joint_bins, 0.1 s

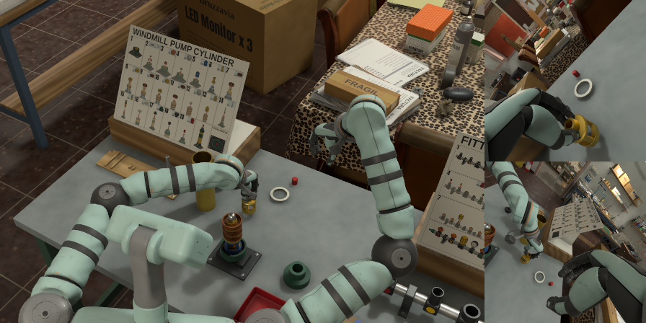R joints 118 87 -50 79 151 -118 31, 548 -330 321, 0 0 -100, 77 64 0, 33, tips 13 17 104, 20 62 106, 5 62 105. L joints 121 19 -79 65 94 -79 78, 633 -145 73, 0 0 -100, -93 37 0, 13, tips 13 -26 104, 20 -52 105, 6 -51 105. Torso joints 100. Base. Camera -414 -245 1214, 72 8 -69, 10 -100 -1

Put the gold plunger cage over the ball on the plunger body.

127 128 128 128 128 129 128 105 128 128 128 128 128 128 128 128 128 134 133 129 135 137 124 126 0 128 128 128 128 128 128 128 128 128 129 128 128 128
